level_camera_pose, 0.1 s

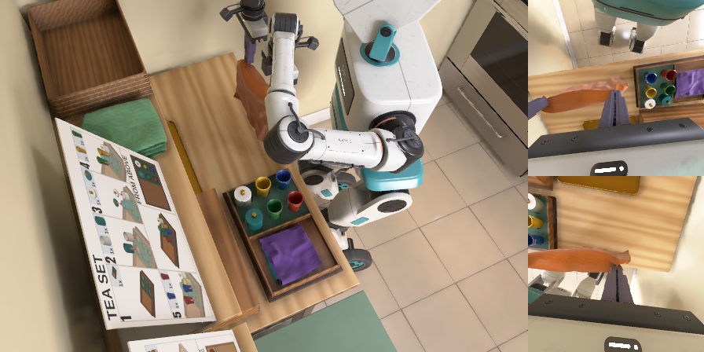R -22 970 974, -5 100 -2, -39 -1 92, 2. L 54 950 795, -5 100 -2, 40 0 -92, 2. Base. Camera 1230, 2 87 49, 100 -3 0
R494742494495600498461499592002 L514738449495600498540500408002 B500500500

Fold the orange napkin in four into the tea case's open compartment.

R495743494495600498461499592000 L514738449495600498539500408001
